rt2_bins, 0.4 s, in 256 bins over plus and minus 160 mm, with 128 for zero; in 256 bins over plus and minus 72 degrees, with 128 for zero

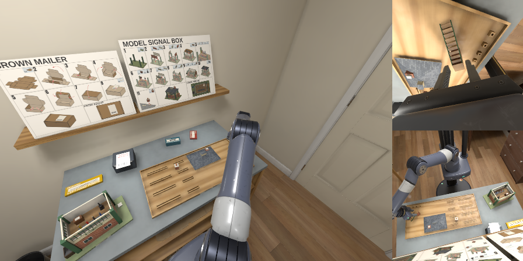R 454 -409 84, -18 31 -93, -87 -49 0, 39. Base. Camera 16 108 755, 68 -39 -62, -50 -87 0

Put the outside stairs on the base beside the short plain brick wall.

0 128 128 117 128 128 128 164 128 128 128
